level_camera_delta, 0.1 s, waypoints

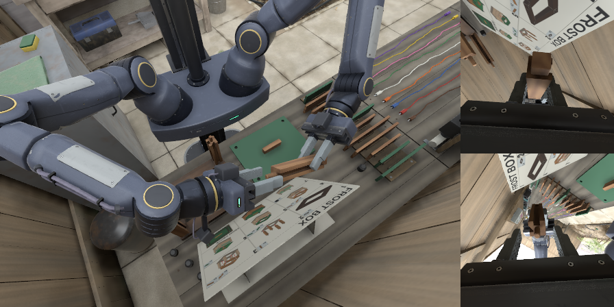R 38 433 169, 82 43 39, -58 58 58, 52. L 144 485 223, -56 24 -79, 58 -57 -58, 29. Base. Camera 777, -8 88 46, 100 9 0

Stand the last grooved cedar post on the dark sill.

R508505504501500500500 L500500500500500500471 B500500500
